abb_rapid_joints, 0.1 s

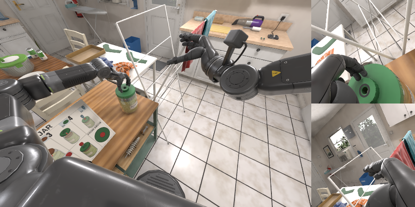R joints 135 24 -132 126 -10 -48 -155, 452 68 531, 25 93 -27, 93 -15 33, 96, tips 15 -12 123, 21 106 124, 4 106 125, -13 107 122, -28 104 102. L joints 72 68 -82 94 67 -48 26, 523 375 213, -1 0 -100, -99 13 1, 56, tips 15 -11 124, 24 -82 125, 6 -82 125, -10 -40 65, -21 -39 58. Torso joints 396. Base. Camera 65 25 703, 61 19 -77, 29 -96 0
T_ROB_R: MoveAbsJ [135.4,24.4,-132.0,125.7,-9.9,-48.0,-155.1], vmax, fine, tool0;
T_ROB_R: g_MoveTo 96.0;
T_ROB_R: Set_thumb [14.9,-12.0,123.1];
T_ROB_R: Set_index [21.1,105.6,124.2];
T_ROB_R: Set_middle [3.9,106.3,125.3];
T_ROB_R: Set_ring [-12.6,106.7,121.6];
T_ROB_R: Set_little [-28.2,104.4,102.2];
T_ROB_L: MoveAbsJ [71.8,67.6,-81.8,94.4,67.2,-48.2,26.4], vmax, fine, tool0;
T_ROB_L: g_MoveTo 56.3;
T_ROB_L: Set_thumb [15.2,-10.9,124.1];
T_ROB_L: Set_index [24.0,-82.0,125.3];
T_ROB_L: Set_middle [6.1,-82.2,125.2];
T_ROB_L: Set_ring [-9.6,-40.3,65.0];
T_ROB_L: Set_little [-21.4,-38.7,57.6];
Set_torso [396.3];
Set_base [0.0,0.0,0.0];

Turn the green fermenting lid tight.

T_ROB_L: MoveAbsJ [71.1,64.7,-80.8,98.5,50.2,-61.5,59.3], vmax, fine, tool0;
T_ROB_L: Set_thumb [15.1,-10.9,124.0];
T_ROB_L: Set_index [24.0,-81.6,125.3];
T_ROB_L: Set_ring [-9.6,-39.7,66.1];
T_ROB_L: Set_little [-21.4,-38.7,59.6];
Set_base [0.0,0.2,0.0];
